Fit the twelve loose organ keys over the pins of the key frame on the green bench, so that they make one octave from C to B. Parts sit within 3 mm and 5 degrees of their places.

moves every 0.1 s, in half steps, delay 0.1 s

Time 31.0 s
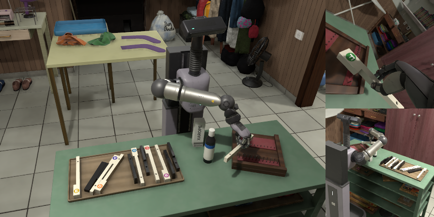C534 R593705490500600498579499439009t512528604i520550605m505550605r491536547e502659525

R625540598499428498500
R611542593500442497500
R597542583500454497500t502513496r500501500
R572536565500470500500
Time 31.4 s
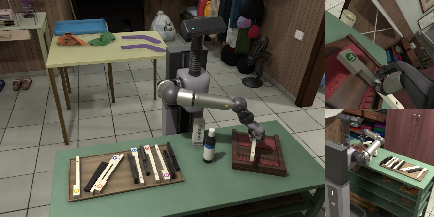C534 R612712505501600498596498471009t512528604i520550605m505550605r491536547e515665523

R548528545
R526518526
hold
hold
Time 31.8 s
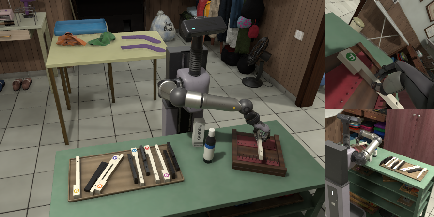C534 R618716510501600498597499478009t513528604i520550605m505550605r491536547e521666523

R501500502
hold
hold
R501498502500498497500
R502498503
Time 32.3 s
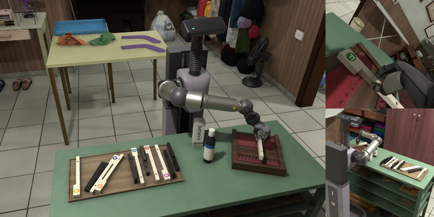C534 R618716510501600498597498478009t513528604i520550605m505550605r491536547e521666523

R502502503500496497500
R502506503e499512496
R502510503e501514494
R501512502
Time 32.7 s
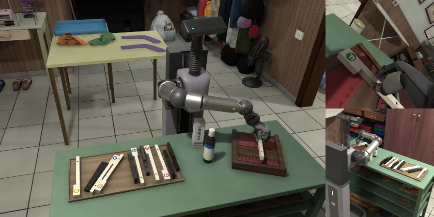C534 R618717510503600499598497479009t513528604i520550605m505550605r491536547e520668522

R501512502
R501514502
R501514502
R500514503
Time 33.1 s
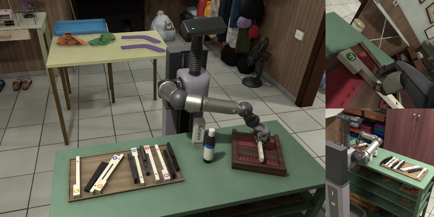C534 R619719510503600499598497479009t513528604i520550605m505550605r491536547e521669522

R500514503
R498514501502500499500
R500514500
R500512500503500500500
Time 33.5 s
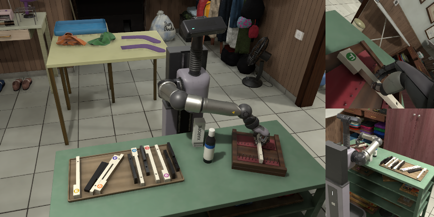C534 R618722510503600499598497479009t513528604i520550605m505550605r491536547e521670522

R501512502503500500500
R501512502
R501510502502500499500
R500506500502500499500
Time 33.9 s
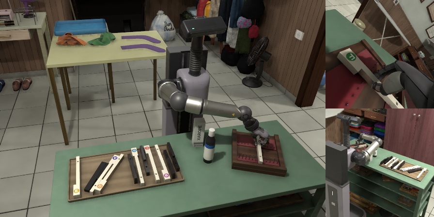C534 R619724510503600501598497479009t513528604i520550605m505550605r491536547e521671521

hold
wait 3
R500498503
R498498504
hold
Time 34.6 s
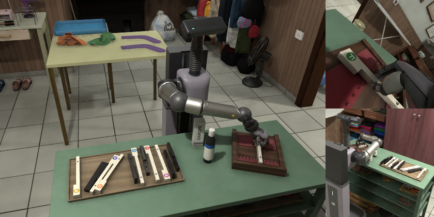C534 R618724510503600501598497479009t513528604i520550605m505550605r491536547e521672521

hold
hold
R501500502t502511497i499494498m500495498
Rt501505499i499498499m500498499
R501486502t500499500i500501500m500501500
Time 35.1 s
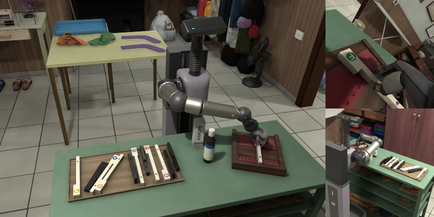C534 R618724510503600501598497479010t513528604i520550605m506550605r491536547e520671521

R497466500t500498500i500502500m500502500
R486438488500504500500t500497500i500503500m500503500
R469422470500510500500t500496500i500504500m500504500e471476503
R441422444500522500500t500497500i500504500m500504500r500499502e449472504
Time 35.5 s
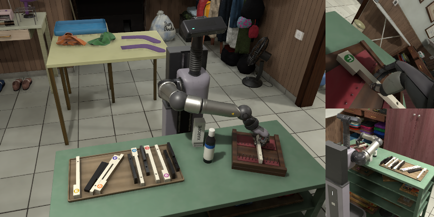C534 R617719509503600501598497478015t513525605i520552605m506553605r491536547e518669522

R414430419500536500500r500498505e431470506
R392442405501552502500r500498505e420466512
R379450399500564503500r500498505e417464517
R370458401498570501500r500499504
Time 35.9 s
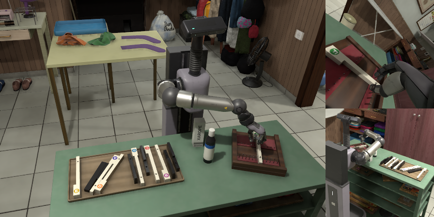C534 R604708496503600501591497458021t513523605i520556606m506556605r491534552e507663523

R365464404498574501500
R358470411500576500500r500500502
R354474419501576502500e426476530
R348480428501576502500e427484529
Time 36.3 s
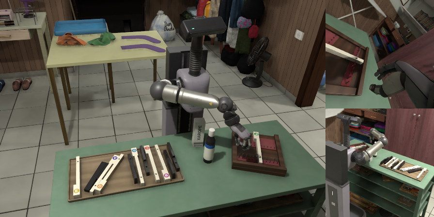C534 R582702480503600499567498426021t513523605i520556606m506556605r491534555e494658527

R343486436500576503500e428490530
R341492447500574503500e428492533
R338496457500572503500e429498535
R335500466498568501500e428502536
